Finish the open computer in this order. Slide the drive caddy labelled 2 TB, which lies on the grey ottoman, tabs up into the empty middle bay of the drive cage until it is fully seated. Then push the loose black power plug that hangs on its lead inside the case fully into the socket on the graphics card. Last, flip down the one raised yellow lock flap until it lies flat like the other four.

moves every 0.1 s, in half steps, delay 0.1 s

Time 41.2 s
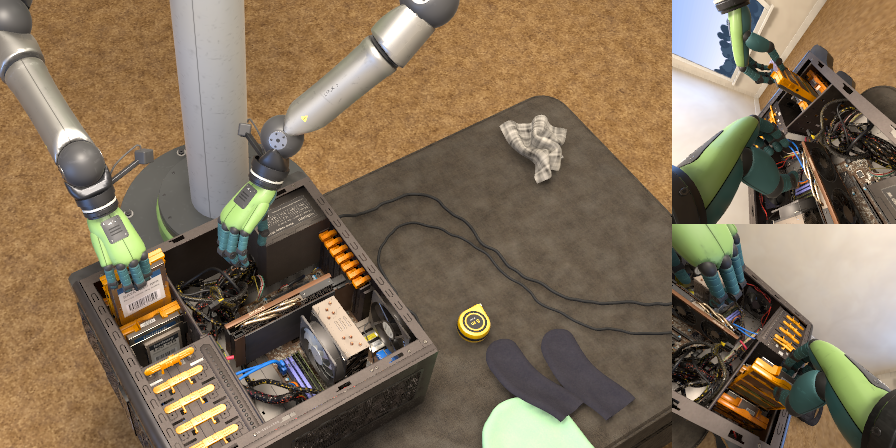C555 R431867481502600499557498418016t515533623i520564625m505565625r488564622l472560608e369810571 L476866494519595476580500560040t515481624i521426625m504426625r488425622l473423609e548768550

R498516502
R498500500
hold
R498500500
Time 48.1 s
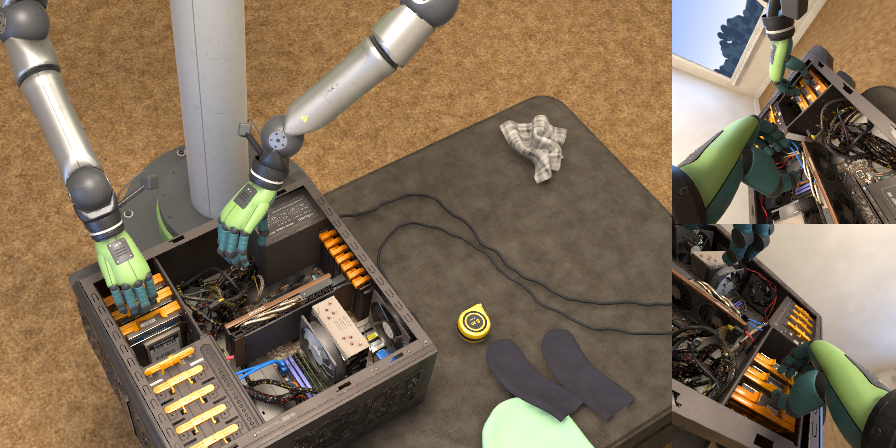C555 R431888482508599489553487416024t515528624i521567625m504567625r487566622l472569609e374816578 L476866494519595476580500560040t515481624i521426625m504426625r488425622l473423609e548768550

R499504506489502492500t501513497i499493498m500497499r500496500l500496500
R499504504491500494500t499500500i500499500m500499500l500497500
R499504504490500496500t499502501i500497501m500496501r500494500l500494500
R501504504492500497500i500499501m500497501r500494500l501494500
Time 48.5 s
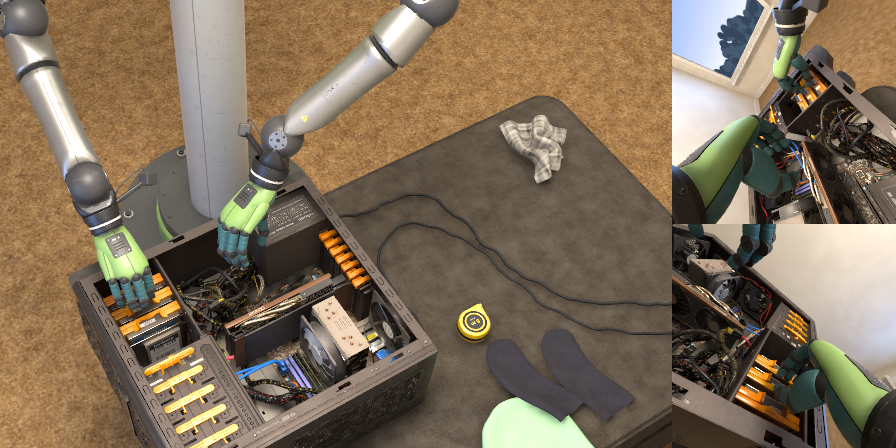C555 R431889483512597480552477418012t515534624i521561625m504562625r487560622l472562609e373818581 L476866494519595476580500560040t515481624i521426625m504426625r488425622l473423609e548768550

R502502502496502497500t500503500i500495500m500496500r500494500l501494500
R500500500t500506500i500494500m500495500r500494500l500494500
Rm500495500r500495499
Rt500505500i500494500m500495500
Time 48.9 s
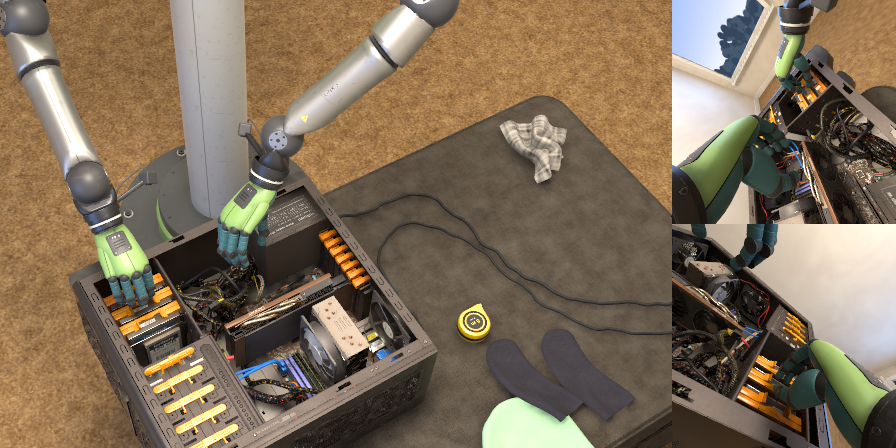C555 R431889484513597478551475418003t515538625i521555626m504557625r487553622l472555610e373818582 L476866494519595476580500560040t515481624i521426625m504426625r488425622l473423609e548768550

Rt500504500m500495500
Rt501514495i499492497m500497498r500499500
Rt504534483i498481491m500492496
R500502500t506540476i498477488m500490494
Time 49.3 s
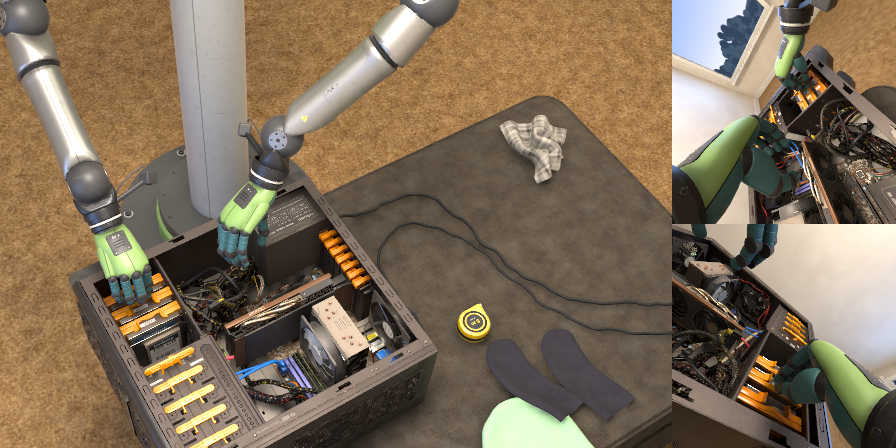C555 R431889484513597478551475418000t514544624i521552626m504552624r487551621l472553610e373818582 L476866494519595476580500560040t515481624i521426625m504426625r488425622l473423609e548768550

R500504500t505530484i498481491m501492496
Rt504518490i499487494m501495498
Rt503508495i499492496m501497499
Rt501500499i499497499m499500500
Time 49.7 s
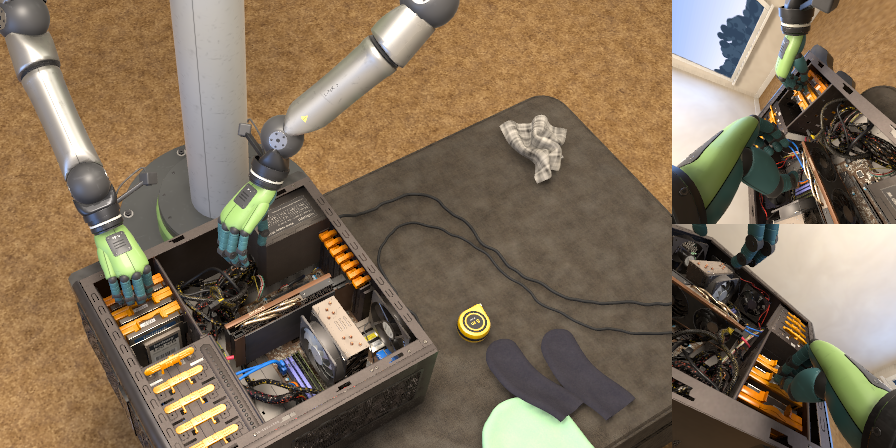C555 R431889484513597478551475418000t514550622i524550625m504552625r487551621l472553610e373818582 L476866494519595476580500560040t515481624i521426625m504426625r488425622l473423609e548768550

Rt500497501i498500501m500501501
R500504500t501498500
R500510500
R500512500
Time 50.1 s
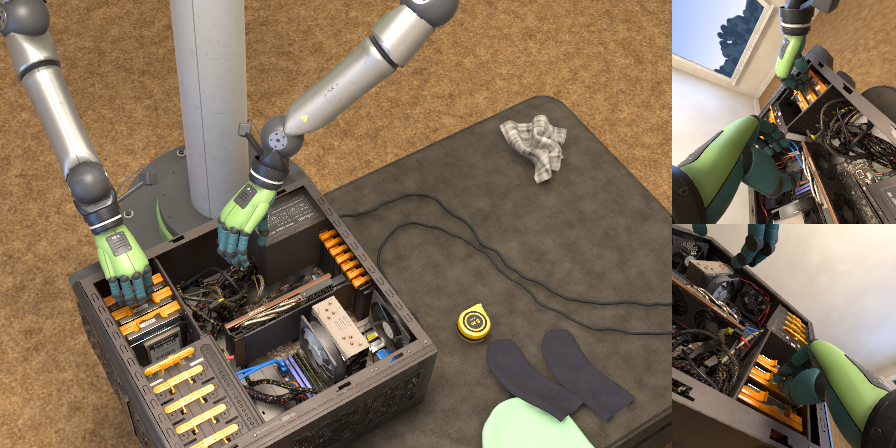C555 R431890484513597478551475418000t513546622i522552626m503553626r487551621l472553610e373818582 L476866494519595476580500560040t515481624i521426625m504426625r488425622l473423609e548768550

R500512500t501500500i500499500
R500516500
R500516500m500499499
R502518502500498500500
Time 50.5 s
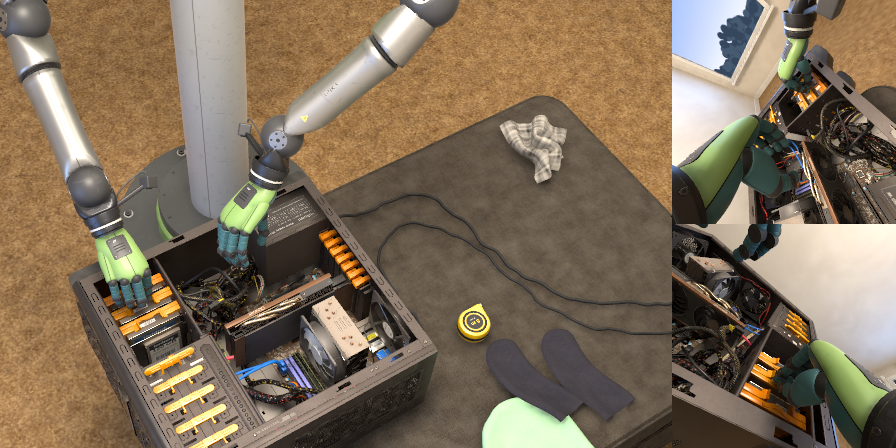C555 R431892483513597478551474418000t513545622i522551626m504554626r488548620l472553610e374818581 L476866494519595476580500560040t515481624i521426625m504426625r488425622l473423609e548768550

R499524504t503520491i499489495m501494497
R501526504t507537477i498479488m501488494
R501526504t510544466i496473483m501485491
R501526506t510540468
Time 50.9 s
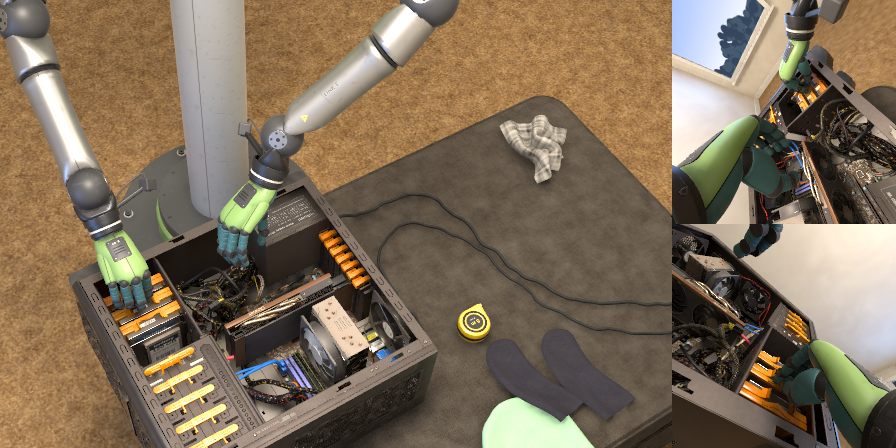C555 R431893483514596477551473418000t512552620i521547624m503554625r489544617l472553610e374817579 L476866494519595476580500560040t515481624i521426625m504426625r488425622l473423609e548768550

R497526508
R497530508
Rt510538470i497476486m497481490
R496532510
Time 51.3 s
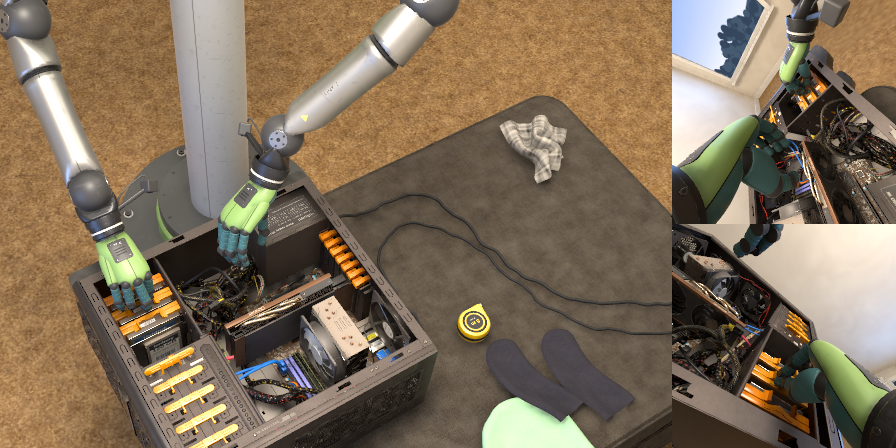C555 R432893482514596476551472419000t513554619i521545623m508557626r489541616l472553610e375817579 L476866494519595476580500560040t515481624i521426625m504426625r488425622l473423609e548768550

R496532512i497477486
Rt509534475i498482489m499483491
Rt507528481i499485492m499485493
Rt505521487i500489496m498488495
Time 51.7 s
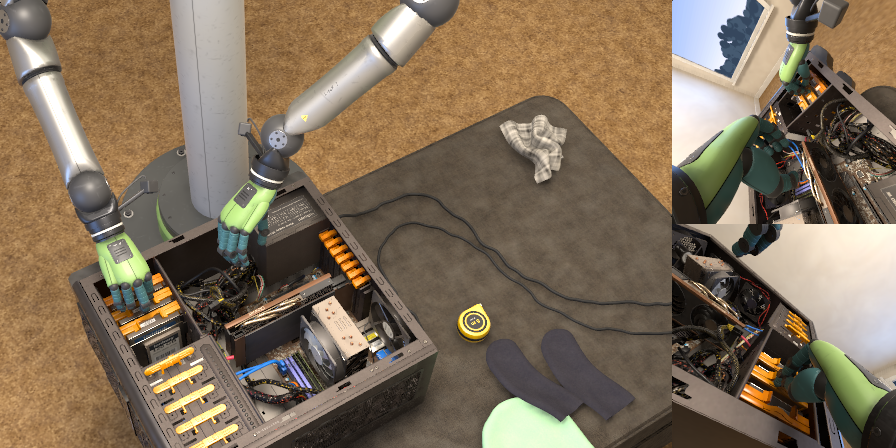C555 R432893482515596476551472418000t512554620i520545623m506557626r489541616l472553610e374817578 L476866494519595476580500560040t515481624i521426625m504426625r488425622l473423609e548768550

Rt504514491i502493498m498490496
Rt504507496i505495498m500493498r498505505l501496500
Rt503499499i504499500m501496500
Rt500494501i499503501m501498500 Li500499500
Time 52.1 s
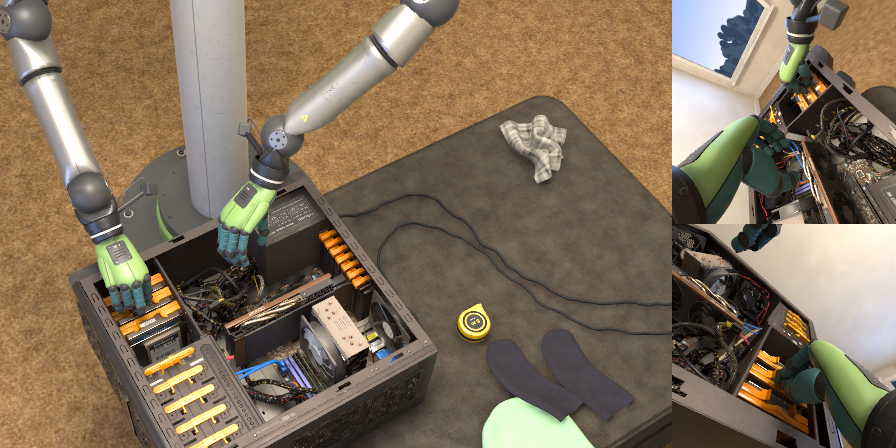C555 R431894481513596475551472418000t512552620i525546624m502556626r490537615l472550610e375817578 L476866494519595476580500560040t515481624i521426625m504426625r488425622l473423609e548768550

Lt500504501i500494501m500505498r500502499
Lt500514502i498483502m500520485r500516492l501506499
Lt500524501i496475500m501527469r501530476l504526489
Ri501501500 Lt500526498i495476497m502523456r502530457l507538467
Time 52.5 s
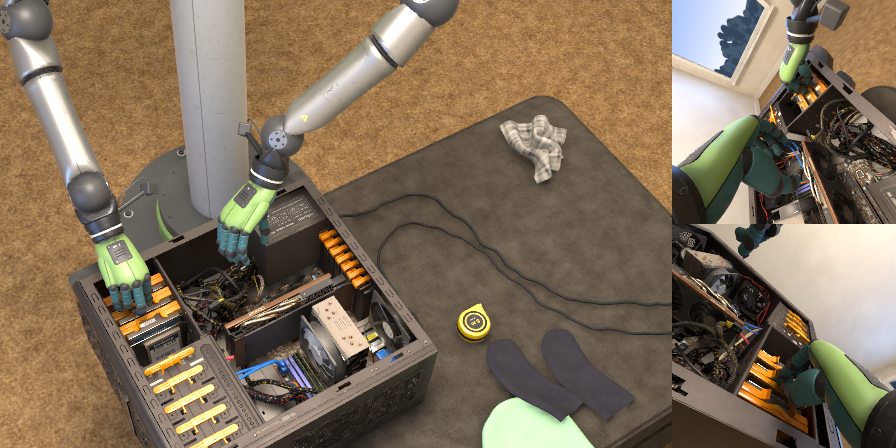C555 R431894481513596475551472419000t512550619i523549625m503556626r490537615l473549610e375817579 L476866494519595476580500560052t515495626i519409627m505446609r489443611l474434607e548768550

Rm501497499 Lm502511470r500517458l505528455
Lr500504474l501509466
Rm501497500r498510506 Lm500500494r500500489l500500485
Lr501500495l501500498
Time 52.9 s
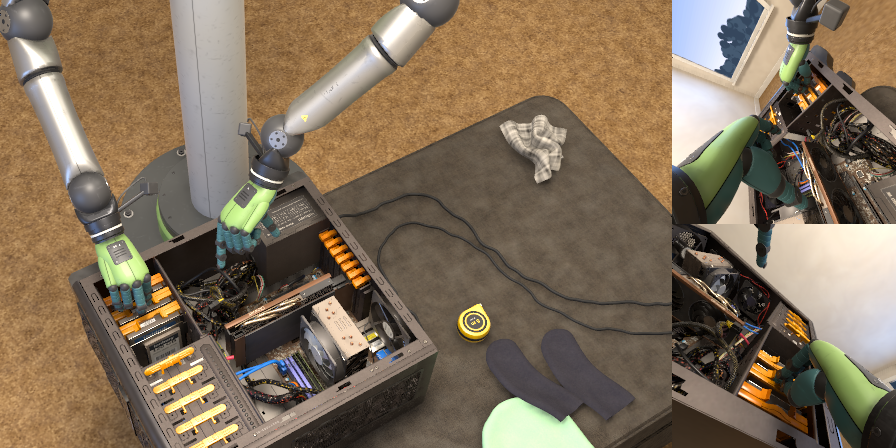C555 R431894481513596475551472419000t512550619i524548625m503556626r490537615l473549610e375817579 L476866494519595476580500560071t515512623i515395624m506457578r489460569l478461563e548768550

R501526516t502508498i499496498m501494498 Lt500498501i500508502l501500497
R501516516t505523488i497486494m501489495 L498504498500500502500t500492501i500513501m500500499
R501504516t505524488m501488495 L496508499t500488501i500515498
R502488512t506523487i500484492m501487494 L496512499497502504500t500487501i500511493
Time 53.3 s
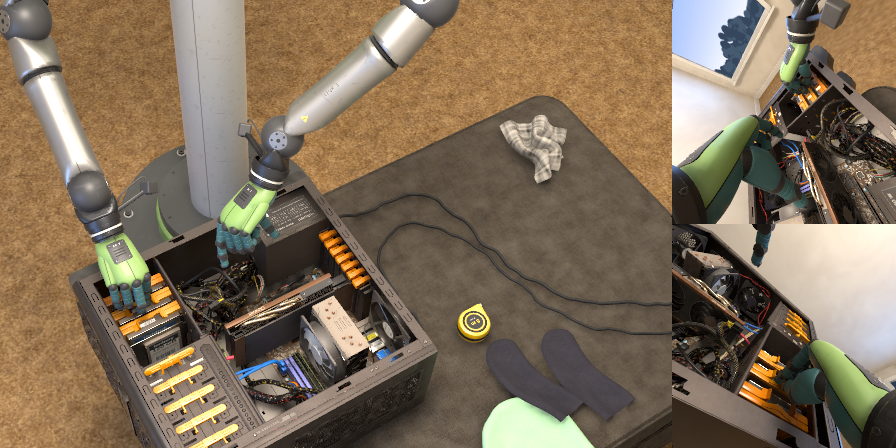C555 R431894482513596477551473418000t508552619i517549625m502557627r489541618l473549610e375818580 L476867494518595476580501560058t515506624i515409625m506457575r490460566l479461560e548769551

R497470506504500499500t509524487i503483492 L494512499497502506500i500511485
R497456495t509521489i503486494m503487494r499507502l500502500 L494514499497502508500i501511485
R499452484504502501500t509522488i502488494l500504500 L492516499495502507500t500499497i501511490
R497460467510504504500t509523487i502487493m503486493 L492520501495502507500t500495493i501510497
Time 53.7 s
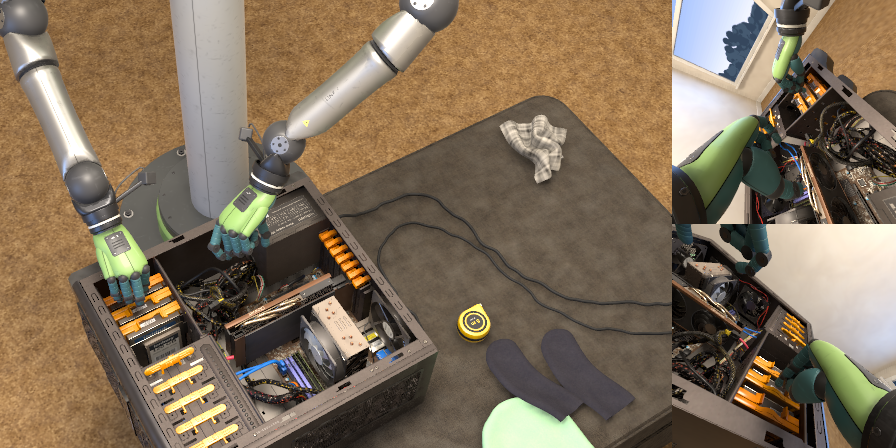C555 R431886482513597479551475417000t509553619i518546624m504558627r488550621l473551609e372818581 L474870494513595473581506559041t515496625i516424608m506457575r490460566l479461560e549774553

R497472455513506506500t509519490i503489495m501487494 L490522500494502509500t501490485i501505499
R495486453515506506500t506512494i502494498m500490495 L488524498494504511500t501489484i501505500
R498494459513506506500t506504498i504499500m500492496 L488526498494504511500t500491488
R498498463511506506500t505495502i505503502m501495498 L488524500494504511500t501491495i500502500
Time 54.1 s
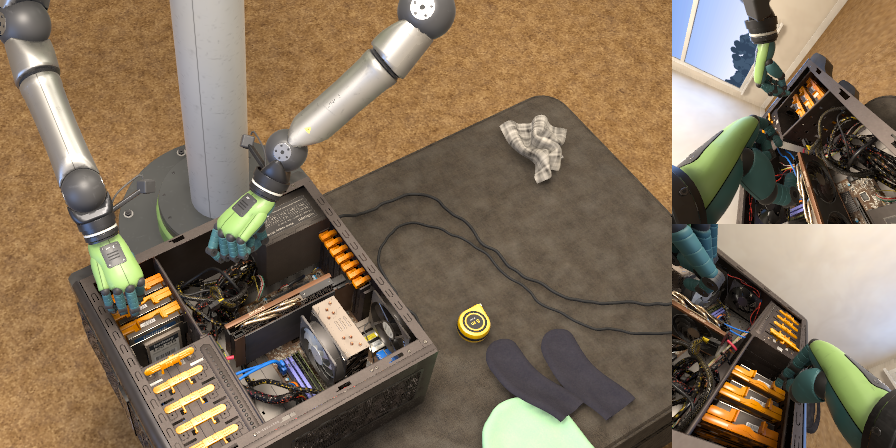C555 R430882473508599489548486413000t510552620i521546624m503557627r487551622l473553610e377813571 L472875493505595469581515557024t516483608i517431608m506457575r490460566l479461560e549783558

R497498467512504504500t503494502i502503501 L488524500494504509500t501494499
R497498471510504504500t502496501m500496499 L490522498494502509500t500494499i501508497m500500498r500500498l500500499
R498498475508504503500 L490520500494502509500t500501500i500499500m500500499r500500499
R499498482506502503500 L492520501494502509500t500498499i500499500r500500501
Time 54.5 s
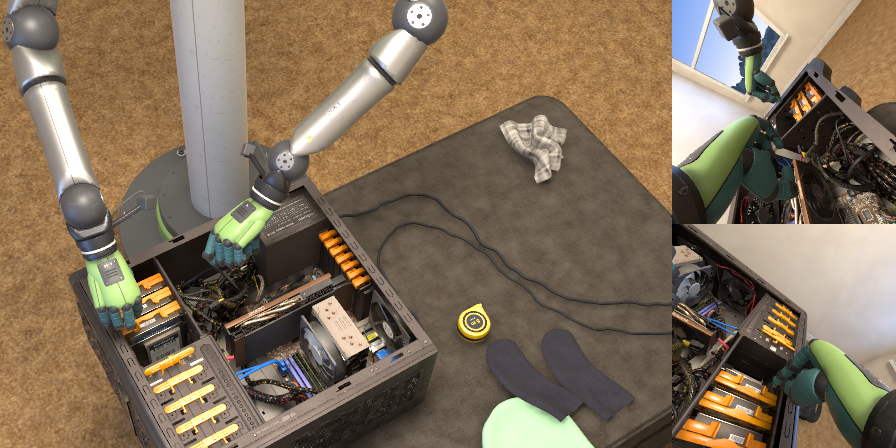C555 R429882466505600496545494411000t511549620i523546624m503556627r487551622l473553610e383808563 L469880493498594465581522554015t516476606i518435606m506457573r490460565l479461559e547792564

R498498486504502503500 L490520498494502509500i499496501m500500501r500500501
R499500492i501503501 L490516500495502507500t501498500l500500501
L492514501495502505500
L494514499497502506500
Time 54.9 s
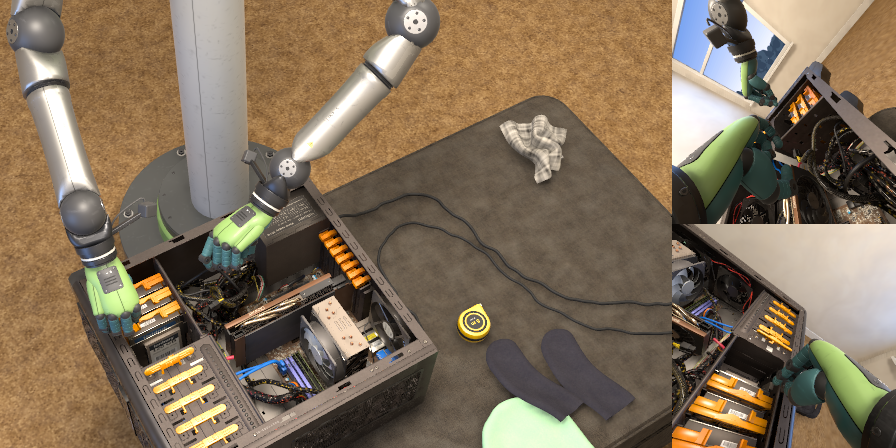C555 R429881465504600498545496411000t511549620i523546624m503555627r487551622l473553610e385807561 L467883493492592462580529552016t517475606i517432607m506457574r490460566l478461560e545800570

L494514499497502506500
Ri501503501 L494512499497502506500
Rt501498501 L496510501497502504500
L496508501497500504500
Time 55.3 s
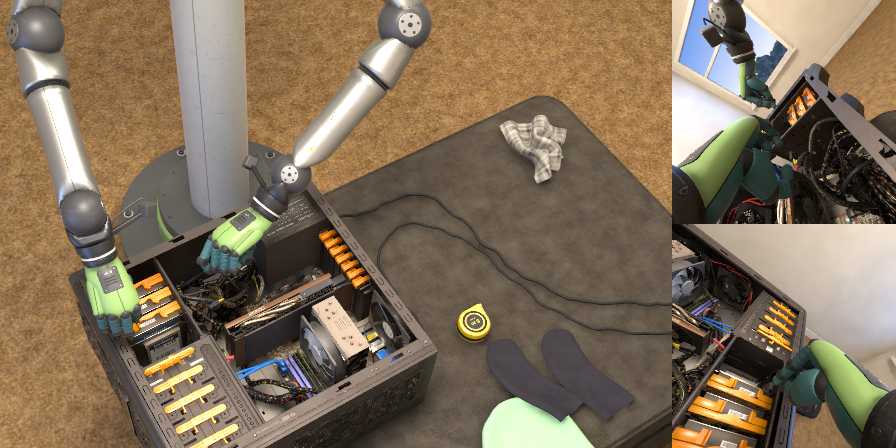C555 R429881464504600498545496411000t511549620i523546624m503555627r487551622l473553610e385807561 L466886493488591460580533550016t518475606i517432607m506457574r490460566l478461560e542804573

L498506500
L498504500500500502500
Rm501497498
hold
